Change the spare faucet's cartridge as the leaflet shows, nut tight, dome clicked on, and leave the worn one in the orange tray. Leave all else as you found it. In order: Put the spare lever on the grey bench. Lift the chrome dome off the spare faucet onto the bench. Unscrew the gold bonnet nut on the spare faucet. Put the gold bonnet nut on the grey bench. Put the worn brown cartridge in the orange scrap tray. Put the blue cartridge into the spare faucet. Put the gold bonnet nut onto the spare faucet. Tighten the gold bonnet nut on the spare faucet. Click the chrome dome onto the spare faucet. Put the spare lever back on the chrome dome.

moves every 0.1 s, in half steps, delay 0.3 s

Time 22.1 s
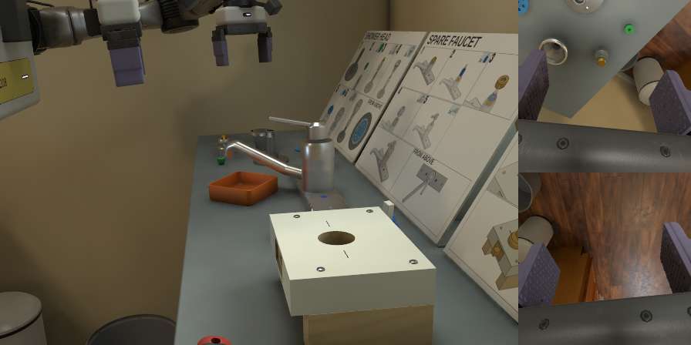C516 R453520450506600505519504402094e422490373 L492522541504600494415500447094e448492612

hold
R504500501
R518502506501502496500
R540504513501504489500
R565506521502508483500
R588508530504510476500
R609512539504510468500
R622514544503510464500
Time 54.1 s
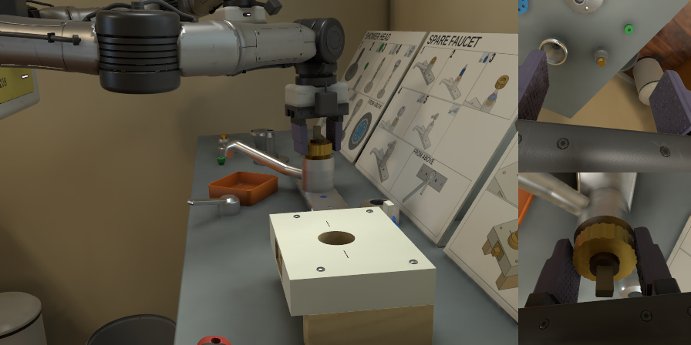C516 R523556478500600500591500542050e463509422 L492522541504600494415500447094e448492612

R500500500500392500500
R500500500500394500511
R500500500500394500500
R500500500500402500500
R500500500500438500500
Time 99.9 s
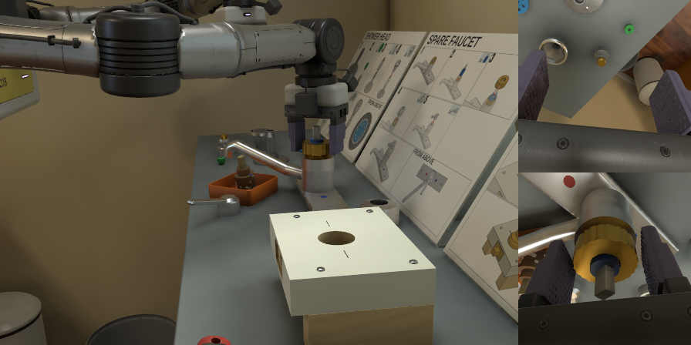C516 R523556478500600500594500467061e463509422 L492522541504600494415500447094e448492612

R500498500500392500500
R500498502500392500500
R500498502500390500500
R500500500500390500500
R500500498500390500460
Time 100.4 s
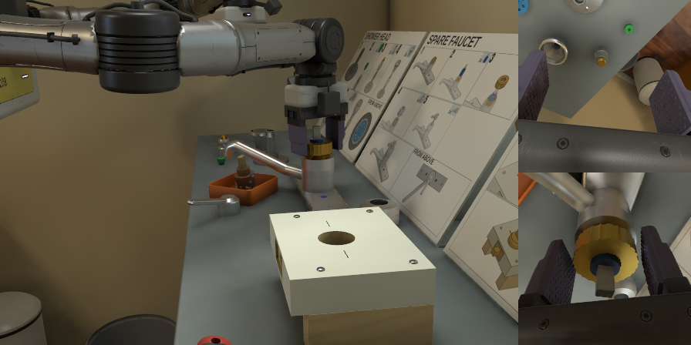C516 R523556478500600500577500564061e463508422 L492522541504600494415500447094e448492612

R500500498500390500460
R500500500500398500460
R500500502500438500500
R500500500500478500460
R500500500500496500490
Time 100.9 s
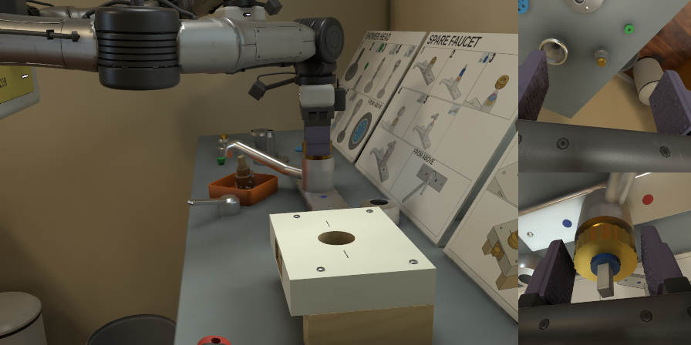C516 R523556478500600500486500599055e463508422 L492522541504600494415500447094e448492612

R500500500500500500490
R500500500500500500490
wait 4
R500500500500544500500
R500500500500586500500
R502500500500600500500e500496500
R502500500500602500500
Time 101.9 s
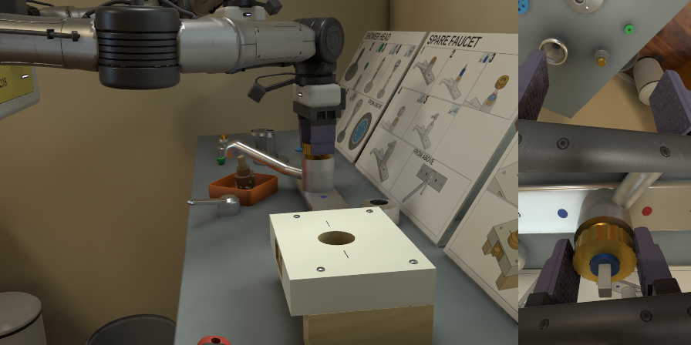C516 R523556478500600500480500598051e463508422 L492522541504600494415500447094e448492612

R502500500500602500500
R500500500500602500500
R500500500500602500500
R500500498500602500500
R500500498500602500500
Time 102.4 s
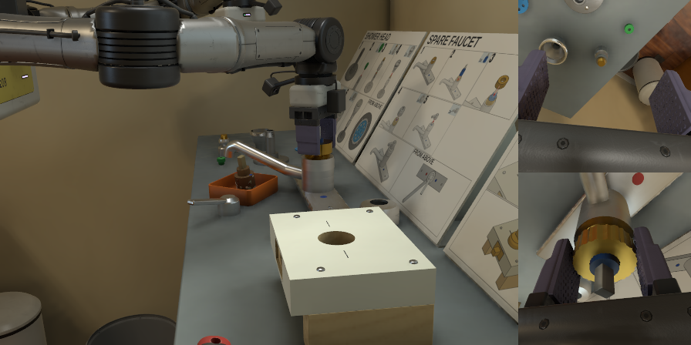C516 R523556478500600500561500579051e463508422 L492522541504600494415500447094e448492612

R500500498500602500500
R500500498500602500500
R500500498500602500500
R500500498500602500500
R500500498500602500500
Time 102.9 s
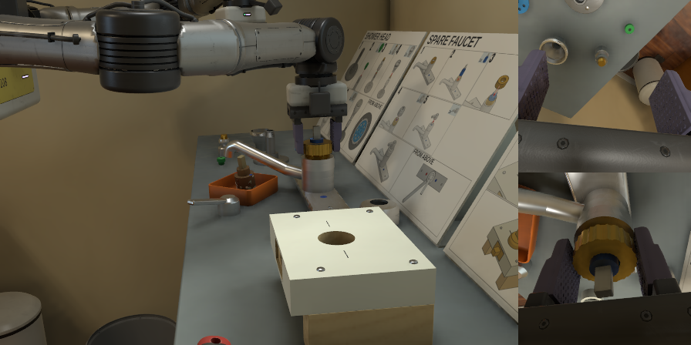C516 R523556478500600500600500495051e463509422 L492522541504600494415500447094e448492612

R500500498500602500500
R498500499500602500500
R498500499500602500500
R498500500500602500500
R498500500500602500500e500498500
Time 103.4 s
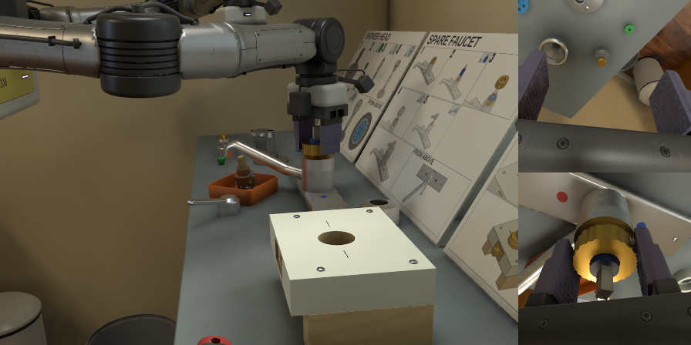C516 R523556478500600500545500411051e463510422 L492522541504600494415500447094e448492612

R498500500500602500500
R498500500500602500500
R498500500500602500500
R498500500500600500500
R498500500500600500500
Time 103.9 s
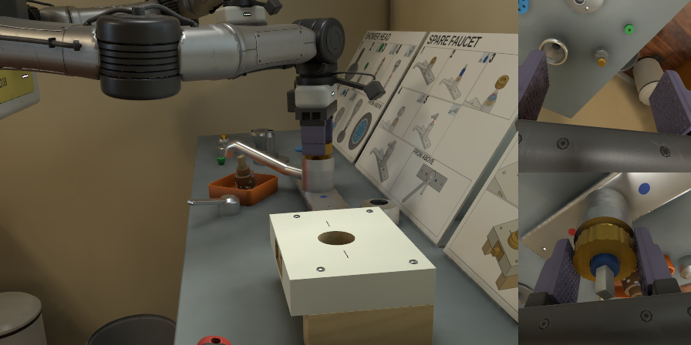C516 R523556478500600500452500412051e463511422 L492522541504600494415500447094e448492612

R498500500500602500500
R500500500500602500510
R500500500500602500500
R500500500500596498500
R500500502500560498500
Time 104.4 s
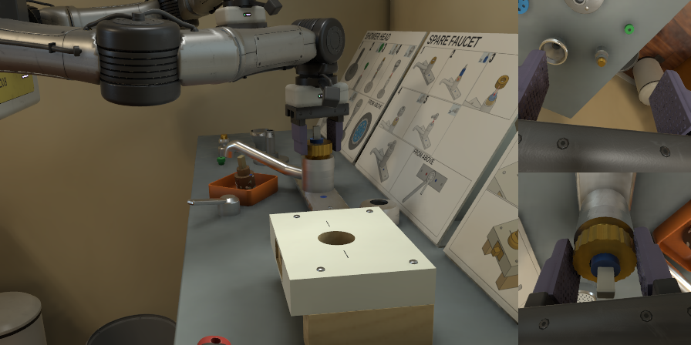C516 R523556478500600500401500489051e463512422 L492522541504600494415500447094e448492612

R500500500500514500500
R500500500500456502500
R500500500500412500500
R500500500500394500500
R500500500500390500500
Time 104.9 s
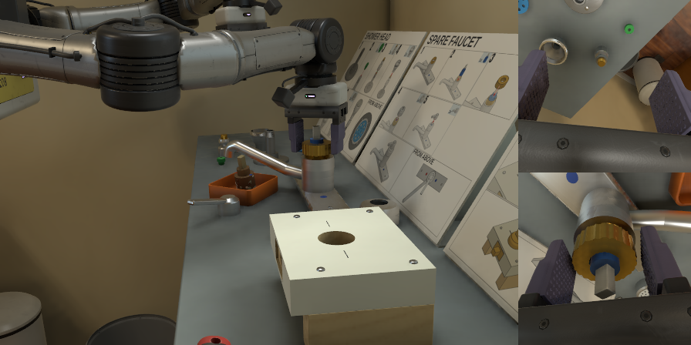C516 R523556478500600500407500537061e463513422 L492522541504600494415500447094e448492612

R500500500500390500500
R500500500500390500500
R500500500500390500500
R500500500500390500500
R500500500500390500500
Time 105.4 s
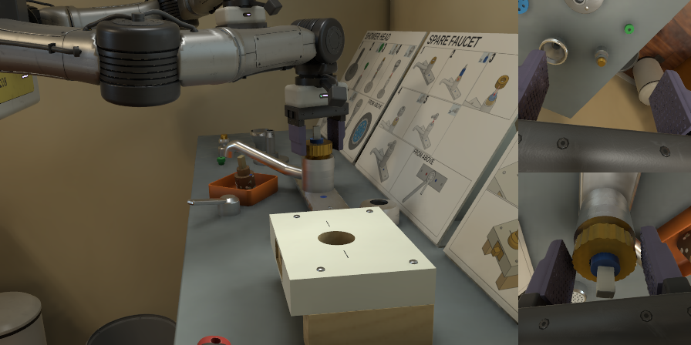C516 R523556478500600500413500451061e463512422 L492522541504600494415500447094e448492612

R500500500500392500500
R500500500500392500500
R500500500500390500500
R500500500500390500500
R500500500500390500500
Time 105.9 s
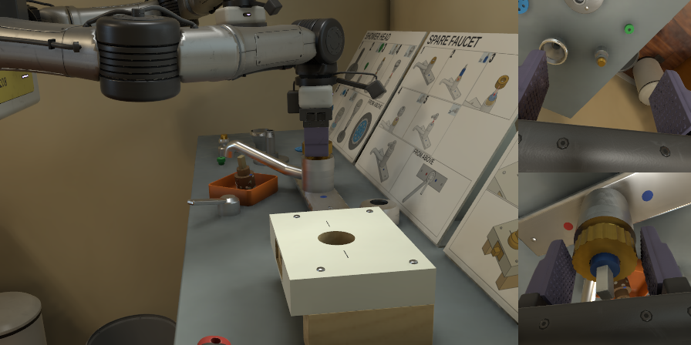C516 R523557478500600500508500400061e463510422 L492522541504600494415500447094e448492612

R500500500500390500500
R500500500500392500500
R500500498500392500500
R500500498500390500500
R500500500500390500500
